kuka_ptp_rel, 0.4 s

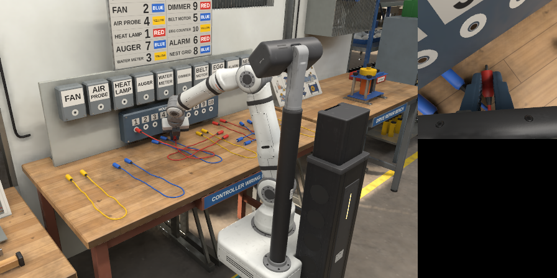R joints -15 11 111 -40 39 73, 599 47 16, 48 -30 -83, -52 -86 1, 14. Torso joints 213. Base. Camera -616 932 661, 68 -61 -40, -67 -75 1

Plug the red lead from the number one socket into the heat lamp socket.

PTP_REL {A1 -3.28, A2 -6.18, A3 0.03, A4 4.14, A5 6.49, A6 -2.98}
GRIP(0.0)
